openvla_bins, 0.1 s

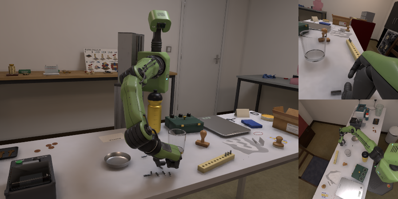R 68 246 837, 1 79 61, 99 -10 13, 4, tips 17 33 106, 18 61 108, 7 43 74, -10 40 66. Base. Camera 1196, 4 -97 -24

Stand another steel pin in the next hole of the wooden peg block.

122 129 126 129 132 134 12 128 128 128 128 128 128 128 128 128 128 128 128 128 128 128
